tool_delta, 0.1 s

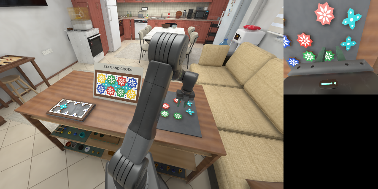R 286 562 550, -2 100 0, 98 1 -17, 34. Base. Camera 633, 0 64 77, 100 0 0

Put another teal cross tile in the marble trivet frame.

R510545511499500500500 B500500500
